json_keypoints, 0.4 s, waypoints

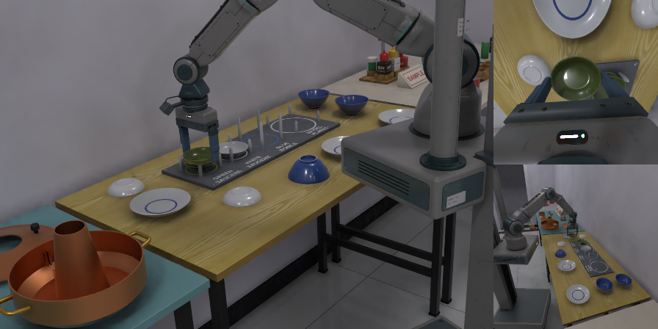R 485 430 103, 0 0 -100, 95 31 0, 97. Base. Camera -896 1017 679, 82 -43 -38, -49 -87 -8
{"arm": {"points": [484.9, 430.4, 222.8, 429.5, 412.3, 102.8, 540.5, 448.5, 102.8]}, "base": [0.0, 0.0, 0.000]}

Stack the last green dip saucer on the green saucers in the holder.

{"arm": {"points": [570.8, 394.0, 222.4, 520.4, 377.7, 102.2, 621.9, 410.7, 102.6]}}
